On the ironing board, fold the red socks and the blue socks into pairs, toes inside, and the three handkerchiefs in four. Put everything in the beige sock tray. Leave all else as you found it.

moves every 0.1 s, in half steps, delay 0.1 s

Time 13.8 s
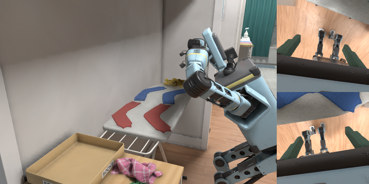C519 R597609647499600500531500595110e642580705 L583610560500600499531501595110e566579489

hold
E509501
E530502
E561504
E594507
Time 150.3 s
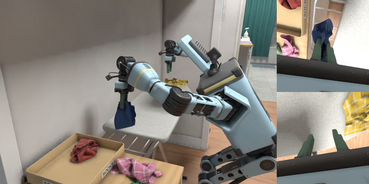C519 R561614687500600500539500592049e630592706 L481615502492598484543517589009e539590466

B501532500
B501531500
B501528500
B502525500
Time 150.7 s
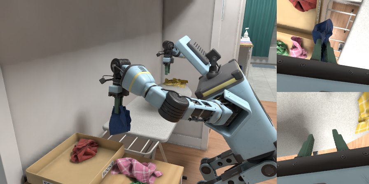C519 R556614674500600500539500592049e625592692 L476615489492598484543517589009e534590453

L501500502 B501522500
B501519500
B501516500
B501513500
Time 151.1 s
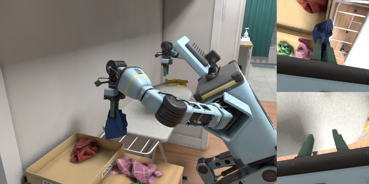C519 R553615666500600500539500592049e621592683 L472615481493598484543517589009e530591443

B500509500
B500505500
hold
hold
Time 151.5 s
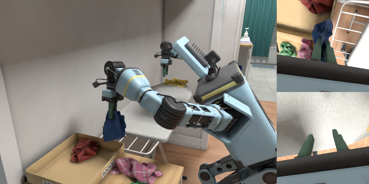C519 R551614662500600500539500592049e620592679 L471615477492599484543517589009e529591439

hold
hold
hold
hold
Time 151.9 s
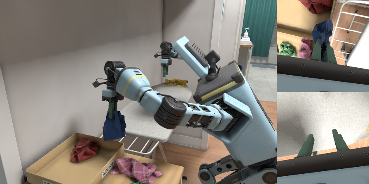C519 R551615662500600500539500592049e620592679 L471615477492598484543517589009e529590439

hold
hold
hold
hold
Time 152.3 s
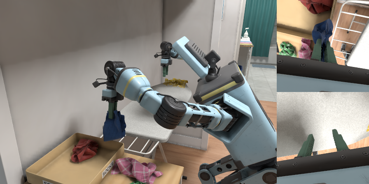C519 R551615662500600500539500592049e620592679 L471615477492598484543517589009e529590439

hold
hold
hold
hold
